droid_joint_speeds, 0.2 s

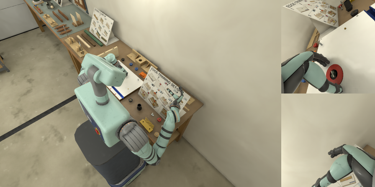R joints 11 15 -4 131 56 -57 110, 457 -108 364, 32 93 17, 93 -28 -25, 81, tips 13 -10 103, 18 89 104, 3 90 105. L joints 15 60 -14 65 122 -78 -56, 419 487 46, -1 0 -100, -57 82 1, 64, tips 13 -1 104, 18 -77 105, 3 -78 105. Torso joints 327. Base. Camera -133 -480 1182, 38 47 -80, 77 -63 0

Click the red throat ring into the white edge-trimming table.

[0.00, 0.00, 0.00, 0.00, 0.00, 0.00, 0.00, 0.00, 0.000, 0.000, 0.000, 0.000, 0.000, 0.000, 0.000, 0.000, 0.000, -0.04, 0.09, 0.03, 0.14, 0.04, -0.02, 0.12, 0.21, 0.000, 0.000, 0.000, 0.000, 0.000, 0.000, 0.000, 0.000, 0.000, 0.000, 0.000, 0.000, 0.00]
